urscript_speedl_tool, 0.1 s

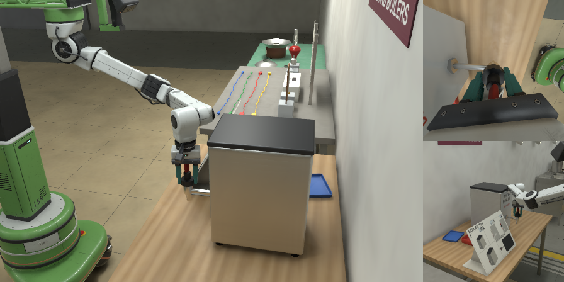R -101 703 1124, 0 100 0, -100 0 -3, 44. Base. Camera 888, -1 44 90, 100 3 0

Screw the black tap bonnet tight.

speedl(in_tool([0.000, 0.001, 0.000, 0.09, -0.01, 1.92]), a=5)
rq_move(162)
set_base([0.000, 0.000, 0.00])
